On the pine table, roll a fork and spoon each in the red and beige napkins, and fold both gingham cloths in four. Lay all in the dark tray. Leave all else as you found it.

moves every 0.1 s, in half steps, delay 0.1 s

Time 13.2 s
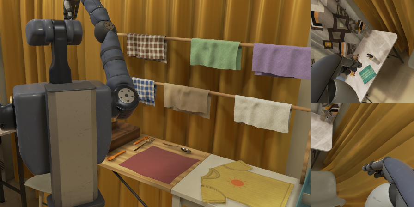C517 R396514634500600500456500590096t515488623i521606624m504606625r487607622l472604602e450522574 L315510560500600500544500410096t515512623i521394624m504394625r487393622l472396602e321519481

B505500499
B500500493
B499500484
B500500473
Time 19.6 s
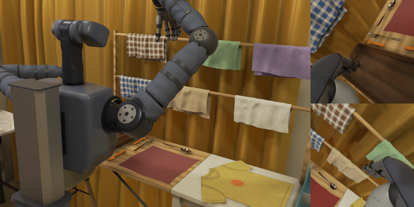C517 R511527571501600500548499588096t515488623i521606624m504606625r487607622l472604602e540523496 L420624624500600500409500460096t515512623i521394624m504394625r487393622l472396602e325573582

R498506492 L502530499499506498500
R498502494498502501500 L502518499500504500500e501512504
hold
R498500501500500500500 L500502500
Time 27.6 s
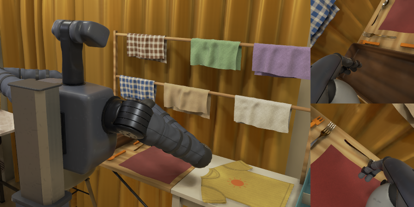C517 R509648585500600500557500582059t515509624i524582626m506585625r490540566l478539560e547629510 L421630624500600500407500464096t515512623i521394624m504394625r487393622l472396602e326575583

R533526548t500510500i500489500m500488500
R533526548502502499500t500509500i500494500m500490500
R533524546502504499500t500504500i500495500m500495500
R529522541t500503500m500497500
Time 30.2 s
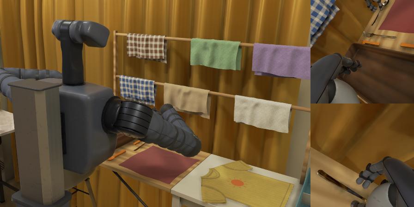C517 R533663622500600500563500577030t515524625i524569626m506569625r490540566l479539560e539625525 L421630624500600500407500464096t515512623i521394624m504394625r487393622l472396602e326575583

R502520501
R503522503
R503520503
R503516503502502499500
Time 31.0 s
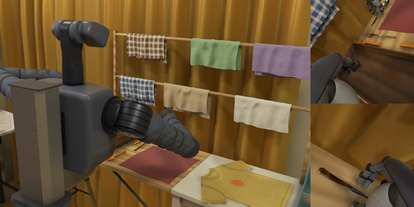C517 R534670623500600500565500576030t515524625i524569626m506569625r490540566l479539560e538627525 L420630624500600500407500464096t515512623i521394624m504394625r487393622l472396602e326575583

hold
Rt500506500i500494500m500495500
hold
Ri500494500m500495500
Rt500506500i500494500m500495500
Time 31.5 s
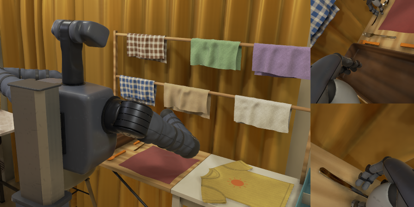C517 R534670623500600500565500576022t515527625i524564626m506565625r490540566l479539560e538627525 L420630624500600500407500464096t515512623i521394624m504394625r487393622l472396602e326575583

Rt500506500i500494500m500495500
Ri500494500m500495500
Rt500508499i500494500m500495500
Rt500508499i500494500m500495500
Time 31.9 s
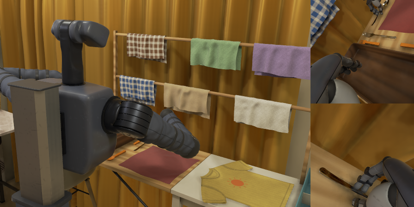C517 R534670623500600500565500576013t515531625i524558626m506559625r490540566l479539560e538627525 L420630624500600500407500464096t515512623i521394624m504394625r487393622l472396602e326575583

Ri500494499m500495500
Rt500502500i500497500m500495500
Rt500499500i500499499m500495500
Rt501507498i499496499m500498499r500500499l500500499
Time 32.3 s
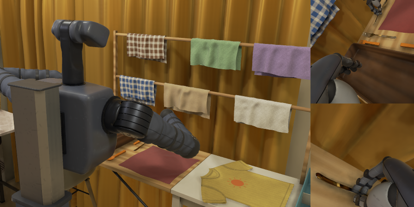C517 R534670623500600500565500576002t515536625i524553626m506554626r490540566l479539560e538627525 L420630624500600500407500464096t515512623i521394624m504394625r487393622l472396602e326575583

Rt501513495i498493497m499497497r500500497l500500497
Rt502518493i498491496m499496496l501500497
Rt501513495m499496497r500500497
Rt502512496m500496498r500500497l501501497
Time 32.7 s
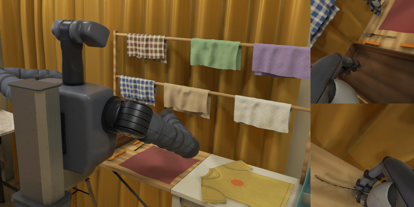C517 R534670623500600500565500576000t515543622i524550624m506551623r490540563l479539557e538627525 L421630624500600500407500464096t515512623i521394624m504394625r487393622l472396602e326575583

Rt502511496
R500500500t500493502i500503501m501501502r500500504l500500503
Rt500498501i499501500m500502501r500500504
Rt501505498i499498499m500499499r500501502l500500502
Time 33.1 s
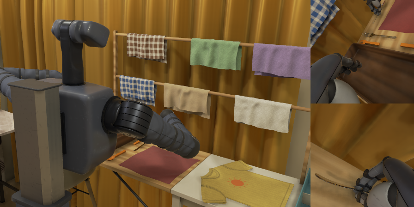C517 R534670623500600500565500576000t515541623i524551624m506551624r490540563l479539557e538627525 L421630624500600500407500464096t515512623i521394624m504394625r487393622l472396602e326575583

Rt502514495i498494498m499495497r500500497l500500498
R500498500i498493498r500500497
R499494498r500500497l501500497
R499488498r500500497
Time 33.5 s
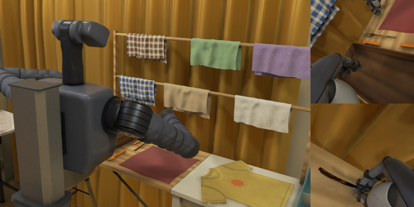C517 R534670623500600500565500576000t515544622i523551625m505551623r490540562l479539556e538627525 L421630624500600500407500464096t515512623i521394624m504394625r487393622l472396602e326575583

R499480498t502511496l501501498
R497478497r500500497l500500498
R496480495l500500498
R493482492i499493497m500495498r500501497l500500498
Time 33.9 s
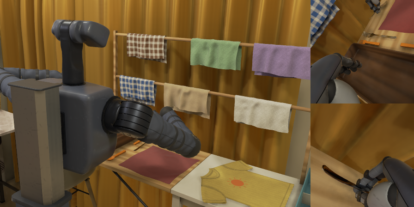C517 R534666622500600500565500576000t515544623i523551625m505551624r490540559l479540554e539626525 L421630624500600500407500464096t515512623i521394624m504394625r487393622l472396602e326575583

R491482484t502512495l500501498
R486484475498498501500
R481486464r499501499l500501499
R474486456500496500500t501507498i498496499m500497499l500501499
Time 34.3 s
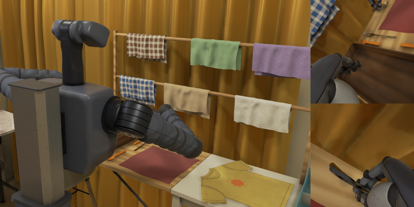C517 R531662618500600500564500577000t515544623i524550625m505551624r490541557l479541551e540626523 L421630624500600500407500464096t515512623i521394624m504394625r487393622l472396602e326575583

R471486452t501508497i498496498r499501499
R472488450500496500500t502509497i498494498m500496498r500502499
R473492452t502512495i498493497m500494497e517504472
R473498454498496501500t502513495i498492497
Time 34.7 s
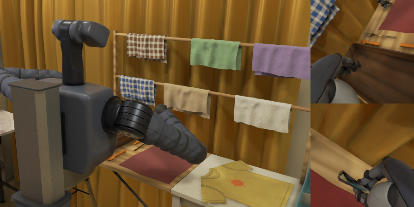C517 R525659607500600501562499579000t515544623i523551625m506551624r490542556l478541551e543628516 L421630624500600500407500464096t515512623i521394624m504394625r487393622l472396602e326575583

R474500456
R474502456498498501500t502510496i499494497m500496498
R473500452500496500500t501505498i499496498m500498499
R470502450t501503499i499497499m500499499
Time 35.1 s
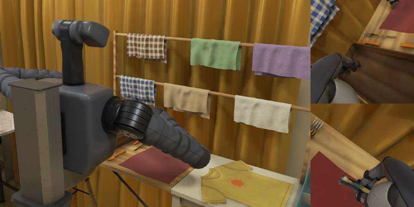C517 R519659597500600500560500580000t515544623i524550625m506551624r490543556l478541551e546630511 L421630624500600500407500464096t515512623i521394624m504394625r487393622l472396602e326575583

R472502448498498501500i499497499
R470502449498496501500l500500501
R470502449t501505498m500498499e507504475
R472504450498498501500t501504499
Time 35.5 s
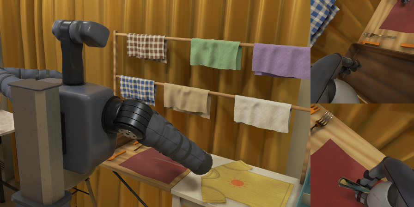C517 R512660585500600500558500581000t515543623i524551625m506551624r490543556l478541551e547633505 L421630624500600500407500464096t515512623i521394624m504394625r487393622l472396602e326575583

R473502452t501505498
R474504456500498500500
R478502461500496500500i499496499
R481502464
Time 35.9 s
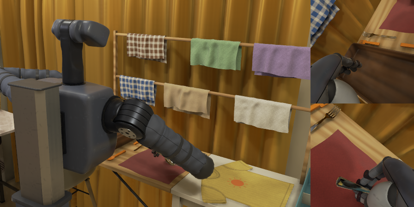C517 R507661575500600500557499582000t515543623i524551625m506551624r490543556l478541551e547634500 L421630624500600500407500464096t515512623i521394624m504394625r487393622l472396602e326575583

R485502471l500500499
R487502479
R492502486500498500500
R495502491
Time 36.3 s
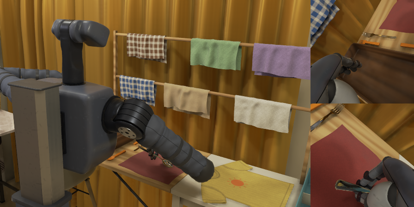C517 R503661569500600500556500583000t515543623i524550625m506551624r490543556l478541551e547636497 L421630624500600500407500464096t515512623i521394624m504394625r487393622l472396602e326575583

hold
hold
hold
R500500500500502500500
R498502501500504500500
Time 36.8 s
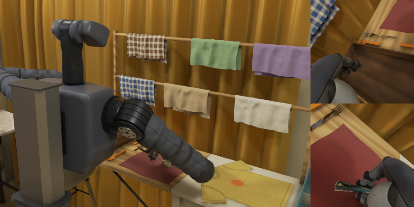C517 R503661568500600500556500583000t515543623i524550625m506551624r490543556l478541550e547636496 L421630624500600500407500464096t515512623i521394624m504394625r487393622l472396602e326575583

R498506501500508500500
R500508500500512500500t501506498i499496498m499497499
R500510500500516500500
R500512500500518500500e489510512
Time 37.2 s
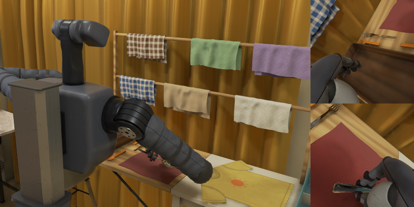C517 R503662569500600500560500580000t515543623i524550625m506551624r490543556l478541550e546637497 L421630624500600500407500464096t515512623i521394624m504394625r487393622l472396602e326575583

R500514500500518500500t501507498e489508512
R500512500500518500500
R498512501500518500500i498495498
R498512501499518498500t501507497m500497498
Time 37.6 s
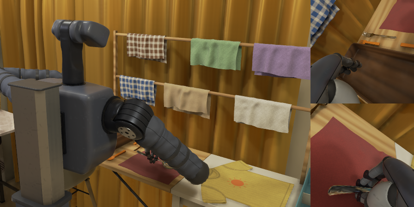C517 R503665569500600500571500571000t515543623i524550625m506551624r490543556l478541550e543640499 L421630624500600500407500464096t515512623i521394624m504394625r487393622l472396602e326575583

R500512500499516498500t501508497
R500510500500514500500m500496498
R500506500500510500500
R500504500500506500500t502509497i499494498
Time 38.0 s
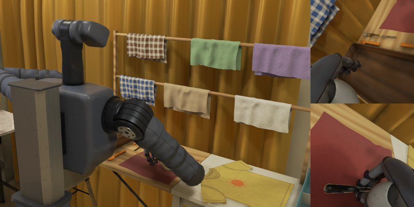C517 R503668569500600500579500561000t515544623i523550625m506551624r490543556l478541550e539642500 L420630624500600500407500464096t515512623i521394624m504394625r487393622l472396602e326575583

hold
R500500500
Rt501510496
Ri498493497m500495498
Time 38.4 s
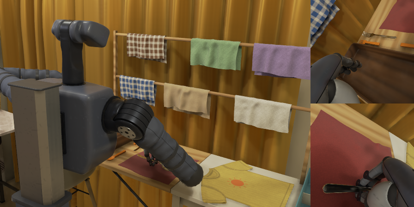C517 R503668569500600500581500559000t515544623i524550625m506551624r490543556l478541550e539643501 L421630624500600500407500464096t515512623i521394624m504394625r487393622l472396602e326575583

hold
R498500501500504500500e510486512
R497500503501506502500t502511495e520470525
R493502506501510502500e534446544
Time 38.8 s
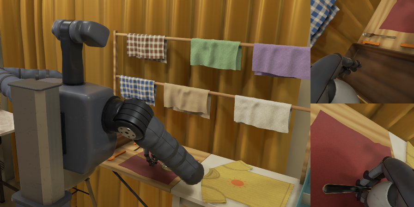C517 R502668569500600500582500558000t515544623i524550625m506550624r490543556l478541550e539642502 L421630624500600500407500464096t515512623i521394624m504394625r487393622l472396602e326575583

R495502504500514500500t502512495m500495497e538426555
R502502501499512498500t502513495i497493497m499494497e525444541
R502502499498510501500e508476520
Rm499494497
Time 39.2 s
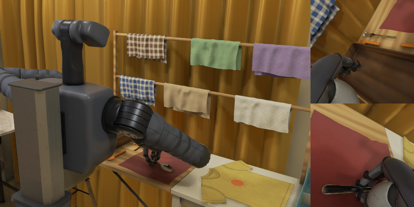C517 R502669570501600500586499550000t515544623i524550625m506550624r490543556l478541550e546629511 L420631624500600500407500464096t515512623i521394624m504394625r487393622l472396602e326575583

Ri498492497
hold
hold
Rt502509496i498495498m500497498r500500501l501500501
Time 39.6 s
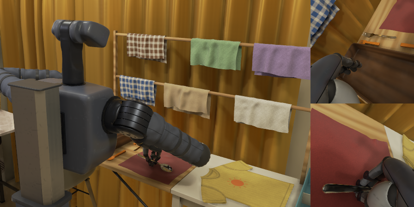C517 R502669570500600500587500549000t515545623i524550625m505550624r490543556l478541550e546629512 L421630624500600500407500464096t515512623i521394624m504394625r487393622l472396602e326575583

Rt501496500i500506500m501507500r500499502
Rt500482501i501517500m501517501r500499505l501498504
Rt500477502i500520500m501520501r500498505l501498505
Rm500516501r500499504
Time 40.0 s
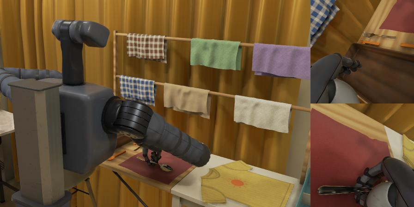C517 R502669570500600500587500549009t515536623i524559625m506560625r490542559l478540553e546629512 L421630624500600500407500464096t515512623i521394624m504394625r487393622l472396602e326575583

Ri499509500l500500503
Rr500500502l500500502
Rr500500502
Rr500500502l500500502
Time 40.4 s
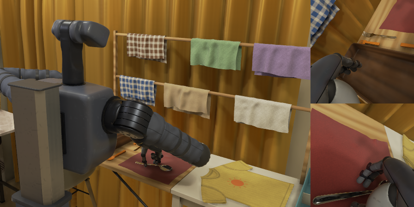C517 R502669570500600500587500549036t515521625i523572625m506572625r490541563l478539557e546629512 L421630624500600500407500464096t515512623i521394624m504394625r487393622l472396602e326575583

Rr500500502
Rl500500502
Rl501500501
Rr500499501
hold
Rr500499501
R500496500
R500490500e504486507
R499482502500498500500e510474514
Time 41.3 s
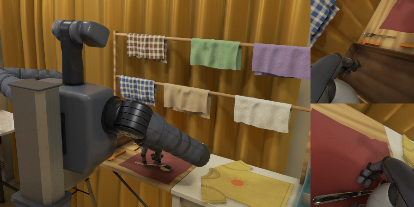C517 R502669570500600500587500549036t515521625i523572625m506572625r490540566l479539559e546629512 L421630624500600500407500464096t515512623i521394624m504394625r487393622l472396602e326575583

R499474502500496500500e513466517
R499468502500494500500e513464517
R499464502500494500500e513464517
R499466502500492500500e511466515
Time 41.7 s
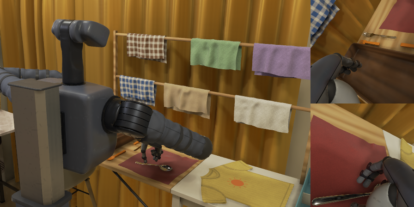C517 R501663570500600500586500551036t515521625i523572625m506572625r490540566l479539559e548622516 L421630624500600500407500464096t515512623i521394624m504394625r487393622l472396602e326575583

R499470504500492500500e510470512
R498476507500490500500e509466510
R497480511500484500500e512456511
R497482518500478500500e514450511
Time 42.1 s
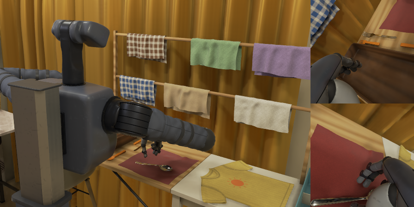C517 R501657571500600500582500557036t515521625i523572625m506572625r490540566l479539559e551614519 L421630624500600500407500464096t515512623i521394624m504394625r487393622l472396602e326575583

R497484524500474500500e516458504
R496484528500470500500e512468498
R495486531500468500500e510476497
R495488531500468500500
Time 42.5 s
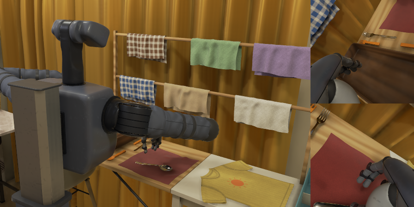C517 R500653576500600500570500572036t515521625i523572625m506572625r490540566l479539559e554605520 L421630624500600500407500464096t515512623i521394624m504394625r487393622l472396602e326575583

R496490528500470500500
R499492523501476502500
R498494515501484502500
R498496509500490500500
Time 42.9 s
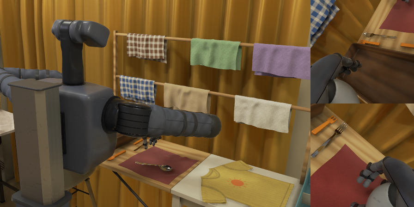C517 R499651583500600500552500585036t515521625i523572625m506572625r490540566l479539559e555602519 L421630624500600500407500464096t515512623i521394624m504394625r487393622l472396602e326575583

R499498504
hold
hold
R501500502500498500500t500505500i500495500m500495500
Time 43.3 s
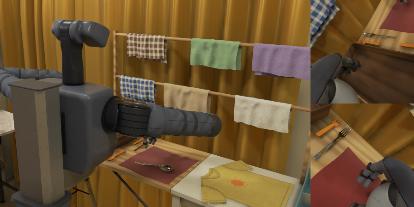C517 R499650584500600500548500588036t515521625i523572625m506572625r490540566l479539559e556601519 L421630624500600500407500464096t515512623i521394624m504394625r487393622l472396602e326575583

R499500504500496500500
R499502511500492500500t500503500i500499500m500499500
R498502515500488500500t500508498i500497499m500497499r500500499l500500499
R497502518499484498500t500501500i500499500m500499500r500500501l500499500
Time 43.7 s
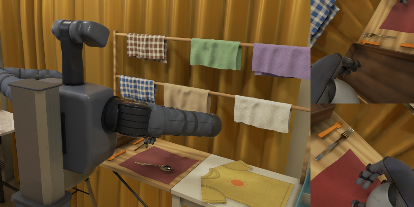C517 R499651586500600499544500590028t515525625i523569625m506569625r490540566l479539559e556601519 L421630624500600500407500464096t515512623i521394624m504394625r487393622l472396602e326575583

R496502522499482498500r500500501
R495502526500478500500r500500501l500500501
R496504528499476498500
R497504530501474498500e501488504
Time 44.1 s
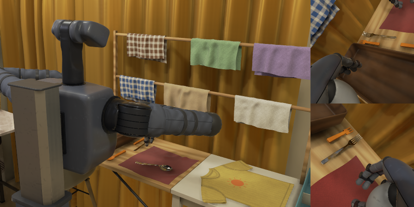C517 R498651591502600499529501596026t515527625i523567625m506567625r490540567l479539560e556600519 L421630624500600500407500464096t515512623i521394624m504394625r487393622l472396602e326575583

R497504532501472498500
R498502534499472498500
R496504535499472498500
R493504533501470498500
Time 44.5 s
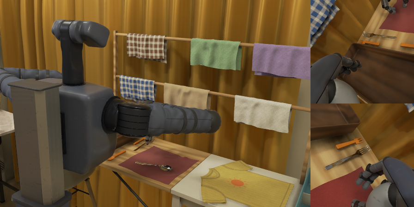C517 R497652598504600499508501600026t515527625i523567625m506567625r490540567l479539560e555598521 L421630624500600500407500464096t515512623i521394624m504394625r487393622l472396602e326575583

R495504533501470498500
R497504532502472499500
R497506530502472499500
R494506529501474498500
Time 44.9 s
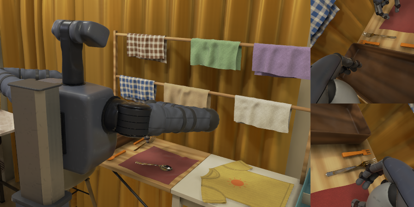C517 R496653606506600501486500599026t515527625i523567625m506567625r490540567l479539560e554598523 L421630624500600500407500464096t515512623i521394624m504394625r487393622l472396602e326575583

R495504526501476498500
R497506526501476498500
R497508524501474498500e490490516
R495508525500474500500
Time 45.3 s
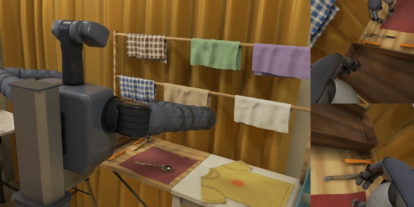C517 R495655612507600503467500594026t515527625i523567625m506567625r490540567l479539560e552597526 L421630624500600500407500464096t515512623i521394624m504394625r487393622l472396602e326575583

R495508526502472499500
R494510527501470498500
R495512526501470498500
R495512526502472499500
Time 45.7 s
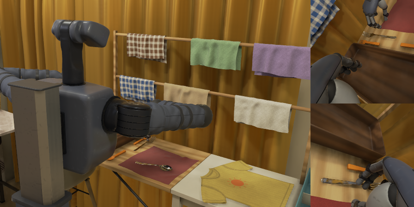C517 R494657618508600505447500585026t515527625i523567625m506567625r490540567l479539560e549596530 L421630624500600500407500464096t515512623i521394624m504394625r487393622l472396602e326575583

R495512526502472499500
R495512525502472499500
R497512524501472498500
R496510522501476498500
